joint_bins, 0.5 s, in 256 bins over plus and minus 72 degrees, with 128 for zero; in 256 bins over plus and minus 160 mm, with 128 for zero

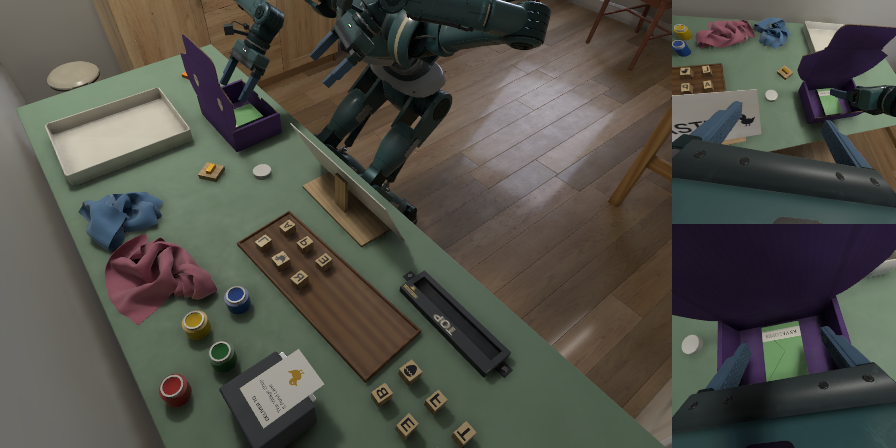R joints 102 19 -92 104 -120 85 86, 528 -7 106, 67 2 -75, 3 -100 0, 97. L joints 14 115 19 129 -72 53 29, 411 263 254, 71 -26 -65, -34 -94 0, 110. Torso joints 203. Base. Camera 929 1041 788, -38 -53 -76, -81 59 -1

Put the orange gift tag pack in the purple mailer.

129 173 129 157 130 111 103 236 128 128 128 128 128 128 128 255 128 128 128 128
